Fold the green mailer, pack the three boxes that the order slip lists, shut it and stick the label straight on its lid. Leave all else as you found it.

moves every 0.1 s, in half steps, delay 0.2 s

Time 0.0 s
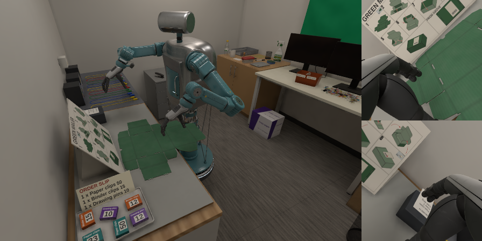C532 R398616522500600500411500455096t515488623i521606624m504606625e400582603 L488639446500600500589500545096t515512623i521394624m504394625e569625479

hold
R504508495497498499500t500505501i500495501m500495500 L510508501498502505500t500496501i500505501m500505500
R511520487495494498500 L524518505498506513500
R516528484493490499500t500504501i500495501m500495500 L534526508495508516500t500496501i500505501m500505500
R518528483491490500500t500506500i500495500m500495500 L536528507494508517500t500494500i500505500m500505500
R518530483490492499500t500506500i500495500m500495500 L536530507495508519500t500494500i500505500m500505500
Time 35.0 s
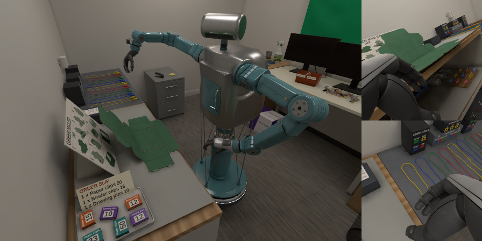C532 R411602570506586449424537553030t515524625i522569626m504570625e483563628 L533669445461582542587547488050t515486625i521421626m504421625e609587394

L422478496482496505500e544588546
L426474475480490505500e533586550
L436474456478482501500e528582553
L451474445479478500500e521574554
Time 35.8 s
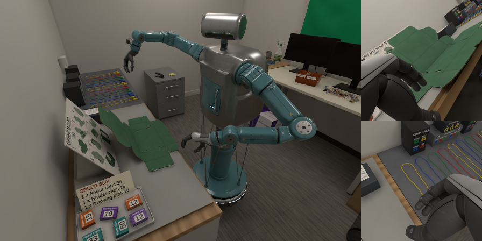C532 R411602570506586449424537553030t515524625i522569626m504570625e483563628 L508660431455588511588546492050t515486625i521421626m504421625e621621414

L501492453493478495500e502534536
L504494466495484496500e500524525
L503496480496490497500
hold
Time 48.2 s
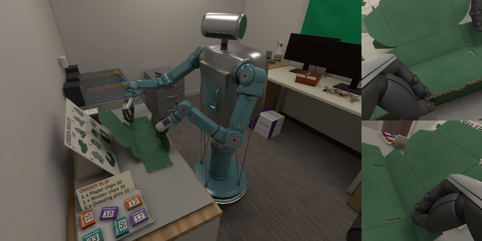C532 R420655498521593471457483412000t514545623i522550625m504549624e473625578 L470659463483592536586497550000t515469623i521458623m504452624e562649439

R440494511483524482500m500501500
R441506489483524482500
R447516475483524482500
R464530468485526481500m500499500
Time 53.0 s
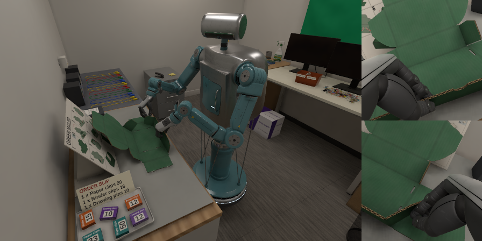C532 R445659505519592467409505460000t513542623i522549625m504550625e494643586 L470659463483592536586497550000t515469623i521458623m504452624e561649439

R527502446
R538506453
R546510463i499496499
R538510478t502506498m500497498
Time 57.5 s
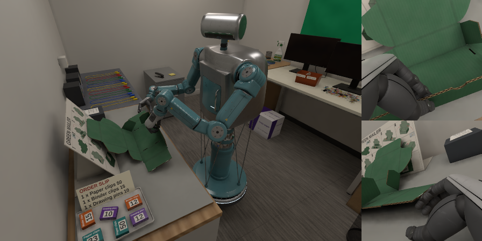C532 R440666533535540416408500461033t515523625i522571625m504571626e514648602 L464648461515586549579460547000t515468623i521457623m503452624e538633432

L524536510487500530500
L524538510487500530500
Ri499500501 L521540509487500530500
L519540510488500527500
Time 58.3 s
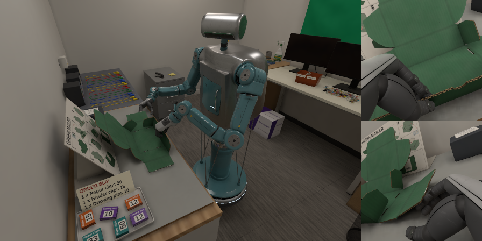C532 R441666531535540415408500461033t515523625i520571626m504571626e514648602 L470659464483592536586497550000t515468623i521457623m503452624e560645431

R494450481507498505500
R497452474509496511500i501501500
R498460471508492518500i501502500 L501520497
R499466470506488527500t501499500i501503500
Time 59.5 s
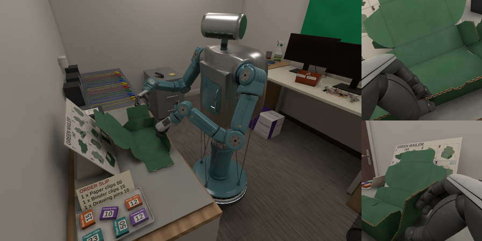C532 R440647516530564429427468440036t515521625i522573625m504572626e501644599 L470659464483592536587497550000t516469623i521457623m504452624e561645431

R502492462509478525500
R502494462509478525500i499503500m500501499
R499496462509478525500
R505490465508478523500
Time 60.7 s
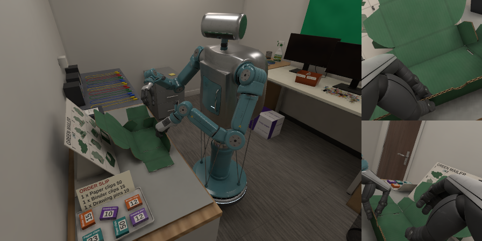C532 R454631500521581446453460422034t515523625i521573625m504571625e493641592 L470659464483592536587497550000t516469623i521457623m504452624e561645431

R513526486510532490500t500505499
R514526488511532491500t500501500
R513526486513530490500t500499500i500499500
R513528486512530489500
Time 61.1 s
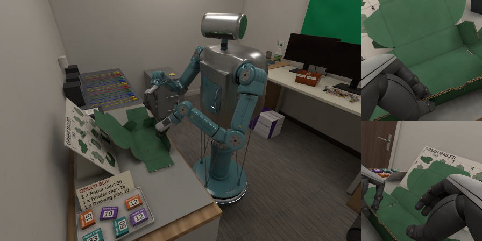C532 R457637497515584448433470432027t515527624i521569625m504569625e499645589 L470659464483592536587497550000t516469623i521457623m504452624e561645431

R513526486510532490500
R514526488511532491500
R513526486513532490500
R511528487513532490500
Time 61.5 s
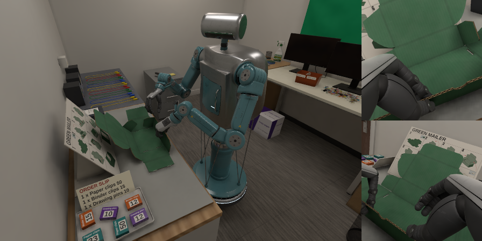C532 R460642495510587452417480448028t515525624i521568625m504569625e504649581 L470659464483592536587497550000t516469623i521457623m504452624e561645431

R513526486513532490500e513506465
R512524489511528491500e500500475
R505514493506516494500e496500489
hold
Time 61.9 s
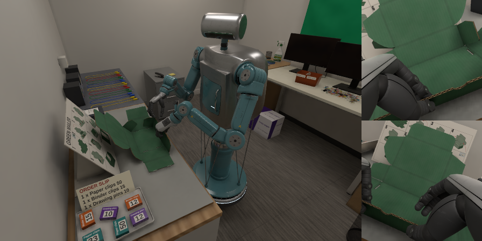C532 R463648493505591458406491468028t515525624i521568625m504569625e507651574 L470659464483592536587497550000t516469623i521457623m504452624e561645431

hold
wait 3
R496502497
hold
hold
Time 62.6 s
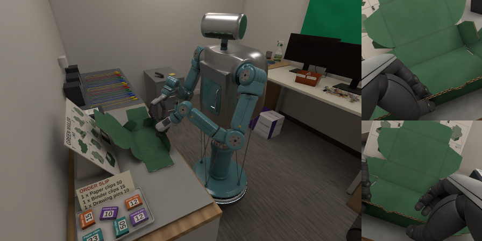C532 R464649492505591459404493472028t515525624i521568625m504569625e507651573 L470659464483592536587497550000t516469623i521457623m504452624e561645431

R497504499
R490518499500498500500e490496515
R484532495502496499500e488496523
R484536495502496499500
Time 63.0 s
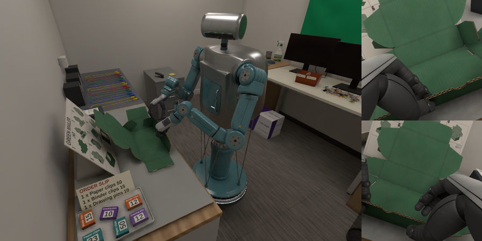C532 R463650492505591459405493471028t515525624i521568625m504569625e506650575 L470659464483592536587497550000t516469623i521457623m504452624e561645431

R488534495
R492532498
R494530497
R494520497
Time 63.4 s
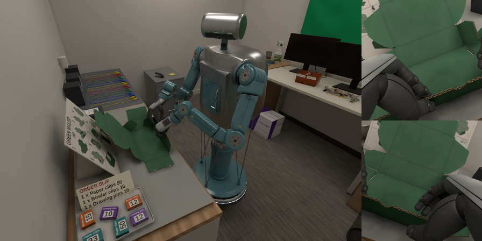C532 R461657491507591460405493469028t515525624i521568625m504569625e506650577 L470659464483592536587497550000t516469623i520458623m504452624e561645431

hold
hold
Rt500503500i500498500m500498500
Rt500505500i500496500m500496500
Rt500505500i500496500m500496500
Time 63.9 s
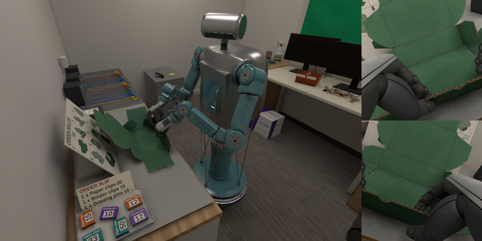C532 R460660491506591460405493469027t515526624i521568625m504568625e507651578 L470659464483592536587497550000t516469623i521458623m504452624e561645431

Rt500505500i500496500m500496500
Rt500504500i500496500m500496500
Rt500504500i500495500m500496500
Rt500504500i500495500m500496500
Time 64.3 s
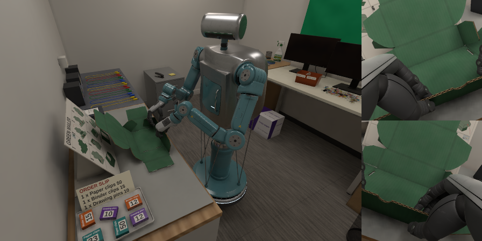C532 R460660491506591460405493469016t515532624i521563625m504563625e507651578 L470659464483592536587497550000t516469623i521458623m504452624e561645431

Rt500504500i500495500m500496500
Rt500504500i500495500m500496500
Rt500505500i500495500m500496500
Rt500505500i500495500m500498500
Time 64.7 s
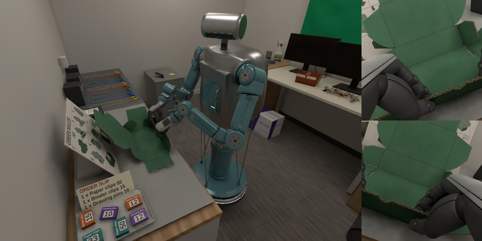C532 R460660491506591460405493469006t515536624i521556625m504558625e507651578 L470659464483592536587497550000t516469623i521458623m504452624e561645431

Rt500505500i500495500m500501500
Rt500505498i499496498m500498499
Rt501515494i499490495m500494497
Rt503524488i498483491m500491496
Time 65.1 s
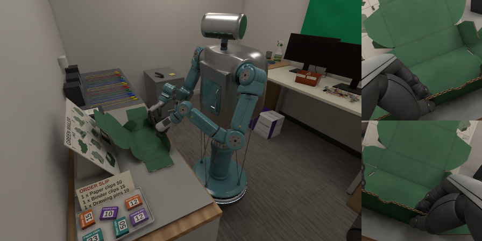C532 R460660491506591460405493469001t515540625i521554626m504558625e507651578 L470659464483592536587497550000t516469623i520458623m504452624e561645431

Rt503526487i498481491m501491496
Rm501491496
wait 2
R494504497501500497500
R487508493502500492500 Lt502481494i498510494m501505497
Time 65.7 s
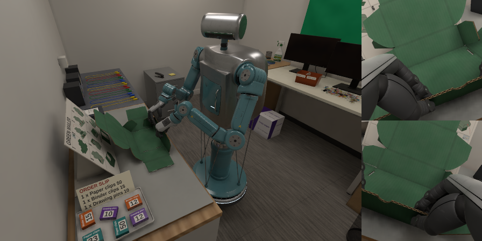C532 R460660491506591460405493470000t515541624i523552625m504556625e507651578 L470659464483592536587496550000t516469623i520458623m504452624e561645431

R481512490508500482500t504527487 L501516497t500493498i499504498m500502499
R478512489513500474500e453480474 L502514499t500501500i499500500m500499500
R482512492510500481500i497486493m500495498e461482483 L502512499t500502500i499500500m500499500
Rt504529487m500492497 L502506499t500503500i500501500m500499500
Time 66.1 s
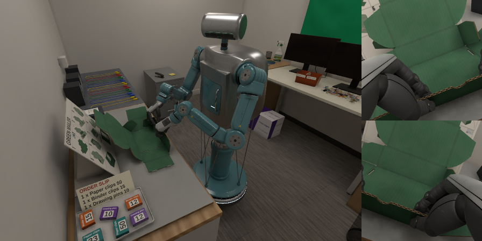C532 R458660490517592464405505469000t515539624i523549624m505554624e501648574 L470659464483592536586496550001t516469623i520455624m503451624e560645431

L504500503t500504500i500501499m500498499
L503496501t500506500i501495499m500493499
L500482500t500509501i501482499m500487500
L500466500t500508501i500478499m500480501
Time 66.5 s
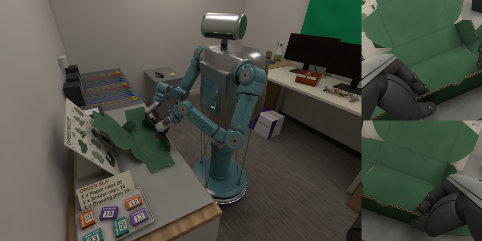C532 R457660489520592465405508469000t514538624i520549624m504554624e499647573 L470659463484592536586496550010t516473623i521450625m503446624e560645431

L498450501t500504501i500481500m501487502
L494444494501500502500t500493500i500499501m501503501
L477460463504506507500t500490500i500501501m501504500
L458484430509514511500i500502501m500505500
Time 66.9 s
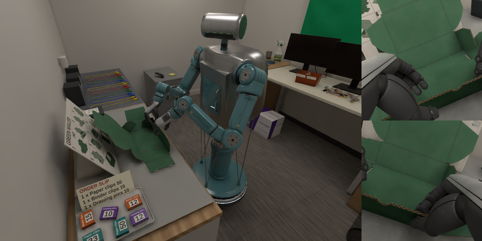C532 R457660489520592465405508469000t514539624i520550624m504554624e499647573 L470650463483592536586496551033t516478624i521430625m504431625e556643430

Rt504528487i500485492 L448504412510518513500t500495500i500504500m500505500
L445514410509518516500t500496500
L447518410509518516500t499497500i500505500m500505500
L447518410509516516500t499496500i500504500m500505500
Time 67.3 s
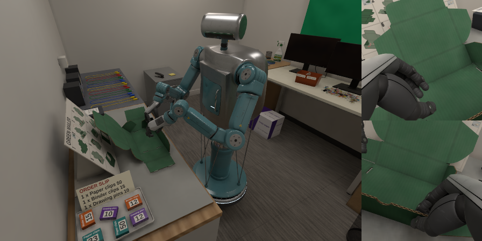C532 R457660489520592465405508469000t514539624i519550624m504554624e499647573 L460649447480588544592501540017t516469624i521435625m504439625e557638422

L446514409510516517500t500496500i500504500m500505500
L445510410512516516500t500496500i500505500m500505500
L441512416509516516500t500496500i500505500m500506500
L438518427508516514500t500496500i500505500m500505500
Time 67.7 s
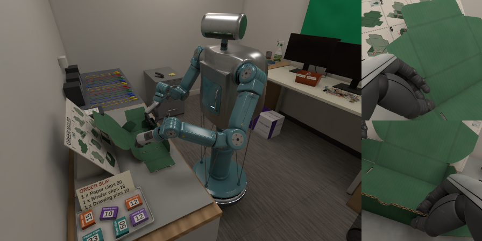C532 R457660489519592465405508469000t514539624i519550624m504554624e499647573 L449651428477581553596509528007t515464624i521440625m504445626e553632417

L445532455507514512500t500496500i500505500
L455544486506512510500t500495500i500505500
L463552503505510509500t500497500i500504500
L486544512501504506500t500494498i499504498m500502499
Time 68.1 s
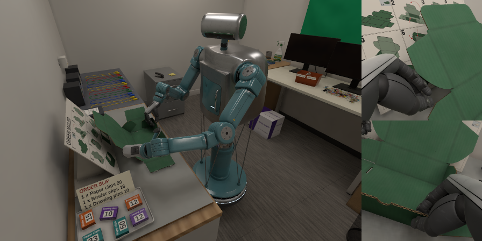C532 R457660489519592465405508469000t514539624i519550624m504554624e499647573 L437656419475575561597517518000t515460624i521446626m504449626e538624420

L515530519497496502500t501485494i499510496m500505497
L539510520493490499500t502479491i499514494m501507496
L549492525490486499500t502489496i499508497m500504498
L548484537490484499500t501498500i499503499m500501500
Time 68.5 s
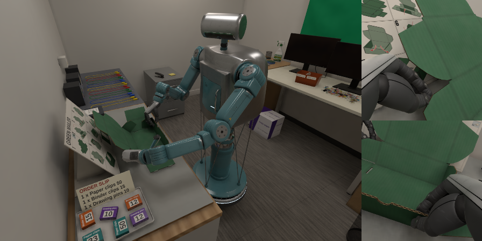C532 R457660489519592465405508469000t514539624i519550624m504554624e499647573 L438661421472575560596520519000t515455623i522448625m504451625e541629422

Rt504527488m501492496 L539480545490482499500t500501500i499501499m499500500
L528482553487480498500
L517484559483478498500
L506492563482476501500m501500500
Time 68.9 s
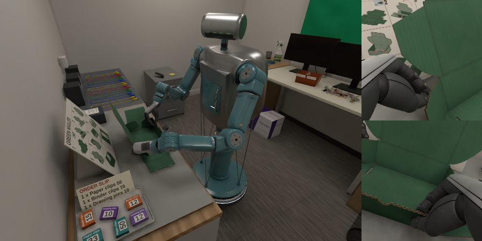C532 R457660489520592465405508469000t514539624i519550624m505554624e499647573 L447658430466581548593521530000t514457624i521447625m503450625e556638421

L495502565484478504500t501491497i500507498m501503499
L482512563483478507500t503481491i499514494m501506496
L473518554481476506500t504474487i498518491m501509495e484528573
L464526543479476507500e476516559
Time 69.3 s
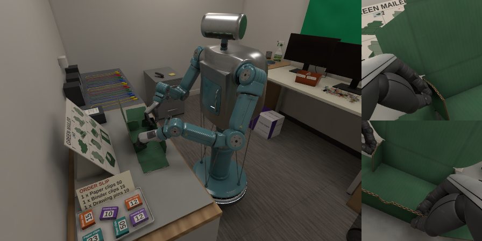C532 R457660489519592465405508469000t514539624i519551624m505554624e499647573 L446658442456585531586529542000t515456623i522448625m504451625e558645433

Rt503527488i500484492m500491495 L459530532479478507500t504477489i497516492e474506547
L470522519485484506500m500507496e478502531
Ri499485493 L488506507t503483492i498512495m499505497e490498510
Ri497489495 L512472500502502492500t501492496i497506498m499503499e495486466
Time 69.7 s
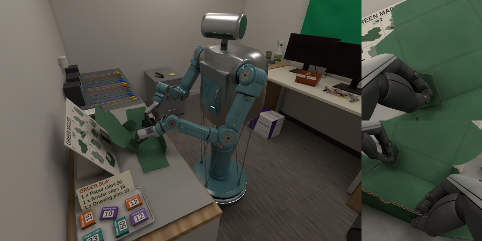C532 R457660489519592465405508469000t515539624i523550624m505554624e499647573 L439662449449585512577539551000t515453622i524450624m505452624e553647443

L534434499508508482500t500500499i497501500m499500500e491472439
L551422501511510475500t499504500i498499500m500498501e491470439
Ri497487494 L560428501513512474500
L573454496514514472500
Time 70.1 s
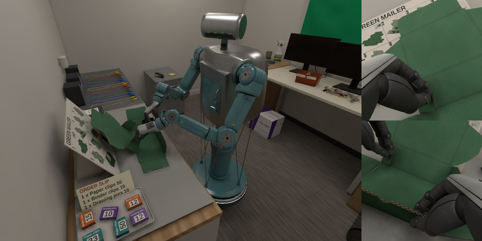C532 R457660489519592465405508469000t515539624i523551625m505554624e499647573 L445652449458589517582529549000t514456622i522448625m504451625e552643434

L588480489516514471500
Ri498485493 L598496486516514471500
L601502484516514471500
L601504484515514469500
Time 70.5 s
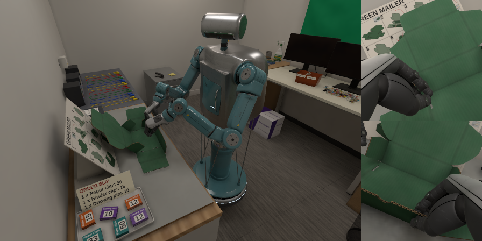C532 R457660489519592465405508469000t515539624i522551625m505554624e499647573 L464646448478593530590507544000t514457622i522448625m504450625e557640425

Ri496489495 L600506485515514469500
L584520490511510475500i499501500m500501500
L565540498509508483500
Ri498485493 L544562505506506490500
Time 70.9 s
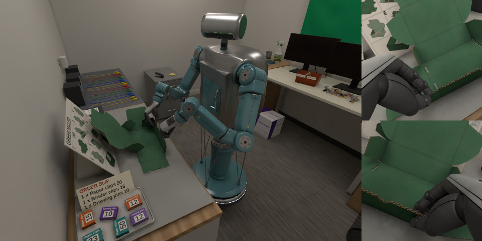C532 R457660489519592465405508469000t515539624i521551625m505554624e499647573 L485648445499592540592486536000t514457622i522447625m504450625e567639419

L525572507t500499501
L495554496499500498500t500499500i500502499
Ri495491496m499491495 L467524482498498501500
L449506471497498504500
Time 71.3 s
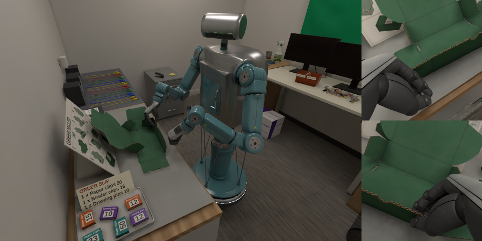C532 R457660490519592465405508470000t516539624i526549624m505554624e499647573 L490660446504591542592481533000t514457623i522448625m504451625e577642420

L447502468497498506500
Rt503526488i497487493 L445500476498496508500
Ri497485493m501491496 L445500487497496511500
L443500500493494513500
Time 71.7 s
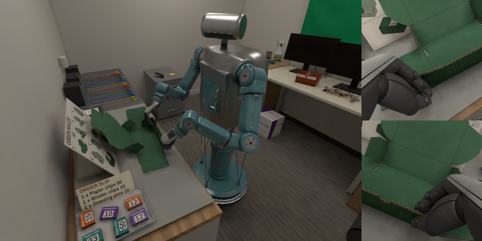C532 R457660489519592465405508469000t514540624i523551625m503555624e499647573 L479661440499591541592485535000t514457623i522448625m504451625e569641421

Ri495488494 L442500512493492516500
Ri494491495 L448500527493492516500
Ri495488494m501491495 L455500539493494513500
Ri498484493 L466500549
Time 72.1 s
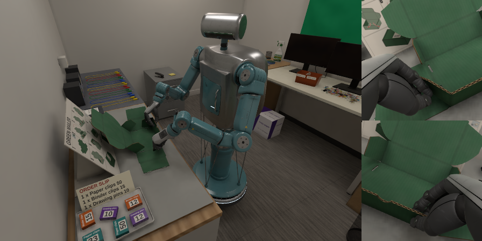C532 R457660489519592465405508469000t514540624i521551625m504555624e499647573 L467661442488592536591496540000t514457623i522449625m504451625e563643425

L477500557
L489500559
Ri496487493m500490495 L499502560t500496499i499502499m500501499
Ri495488494 L503502542t502486495i499509496m501505497
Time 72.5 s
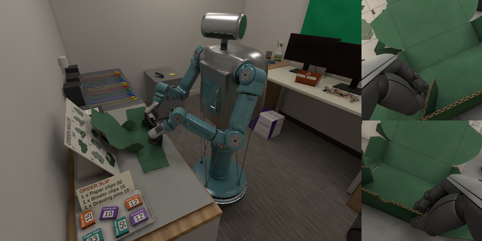C532 R457660489519592465405508469000t515539624i525550625m505554624e499647573 L462661453485593534591500541000t514457623i522448625m504451625e558645432

L501502518t503477490i498516493m501508496
L500502504500500500500t504477489i498517492m501508495
Ri498485493m501491496
Li501518491
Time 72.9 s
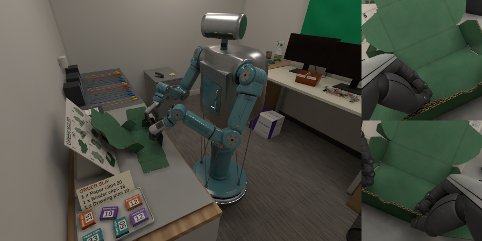C532 R457660489519592465405508469000t514539624i520551624m503555624e499647573 L462661459485593534591500541000t513453622i519447625m504450625e557646435

Lt505481490i502517492
Rt504527488i496488494 L501500497t504486493i502513495m500506497
L507466496t503493496i503508497m500501499
L512424493t502510500i503495500m499490501
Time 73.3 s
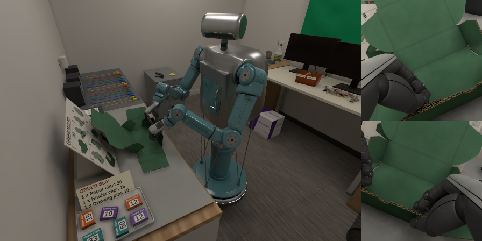C532 R457660489519592465405508469000t515539624i524550624m504554624e499647573 L462661459485593534591500541000t512453622i518447625m503450625e557646435

L506418490506500503500t500525502i502481501m499480502
L496440484516500507500t500526502i501482502m499484501
L482470480525500511500i501486501m501487500
L471492477531500515500t501507501
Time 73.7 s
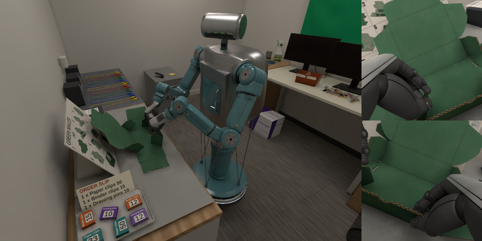C532 R457660489519592465405508469000t515539624i523550625m504554624e499647573 L464646457482590539591500541024t514472623i522433626m502434626e554643432

Ri496486493m501490495 L466506476535500517500t501501501m501497500
L466508476535500517500i499500500
L466508476535500517500i499501499
L464506477535500517500
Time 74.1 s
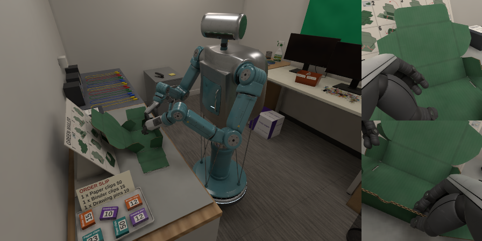C532 R457660489519592465405508469000t515539624i524550625m504554624e499647573 L457645453473576560591500541036t514479624i522427626m503428626e556644433

L464508477535500517500
L467508477535500517500t501499500
L467508477535500517500i500501500m501501499
L465508478535500517500e482494501
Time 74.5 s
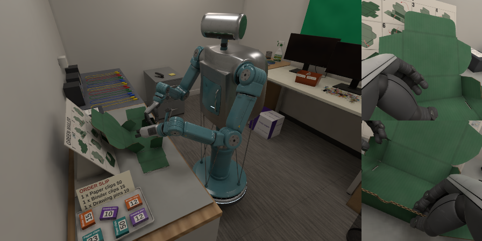C532 R457660489519592465405508470000t515539624i524550625m504554624e499647573 L449645449465554577591501540035t514478624i522429626m503429626e555645434

L463508479535500517500e480488493
L466508480532500516500e475486496
L476504486522498511500e481490499
L490502494
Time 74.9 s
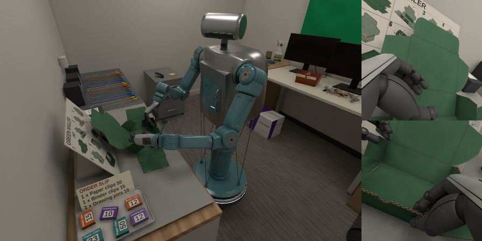C532 R457660489519592465405508470000t515539624i524550625m505554624e499647573 L442646445461528588592502540033t515478624i521430626m504430625e551643434

hold
L500502500500500500500
hold
hold
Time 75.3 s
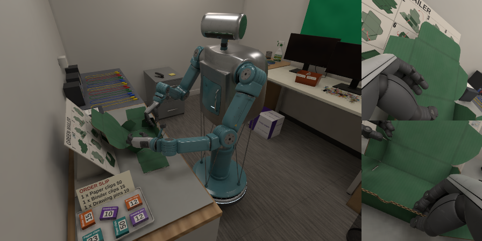C532 R457660489519592465405508470000t515539624i524550625m505554624e499647573 L440646444460524588591502541033t515478624i521430626m504430625e550642434

L496514505500506500500e492494493
L494528510500512500500e485488490
L504528511e497496495
L516520512e516508500
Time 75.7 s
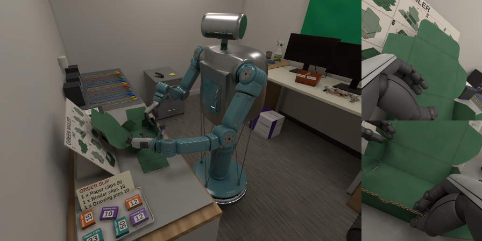C532 R457660489519592465405508469000t515539624i524550624m505554624e499647573 L440649445463524590593502537033t515478624i521430626m504430625e548641433

L527510515e529516502
L529504518e534518504
L530504517e534518504
L530506517
